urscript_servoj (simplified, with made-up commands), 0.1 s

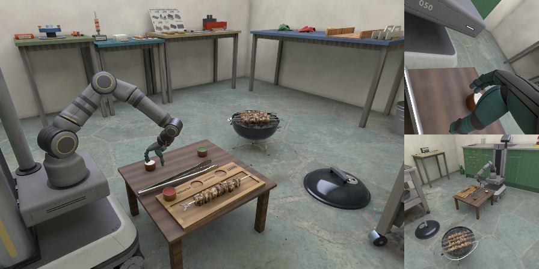R joints -19 47 -42 99 -129 -85 14, 405 -24 398, 0 -1 -100, -50 87 -1, 68, tips 13 -1 104, 18 79 105, 3 80 106. Torso joints 86. Base. Camera 11 -939 1019, 53 73 -44, 81 -59 -1
servoj([-0.3234, 0.8213, -0.7394, 1.7338, -2.2518, -1.4872, 0.2463])
rq_move(40)
set_thumb([0.013, -0.001, 0.104])
set_index([0.018, 0.079, 0.105])
set_middle([0.003, 0.080, 0.106])
set_torso([0.086])
set_base([0.000, 0.000, 0.0000])

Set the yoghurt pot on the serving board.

servoj([-0.4707, 0.7863, -0.6848, 1.7461, -2.1826, -1.4266, 0.4001])
set_thumb([0.013, -0.002, 0.104])
set_base([0.000, 0.000, 0.0003])
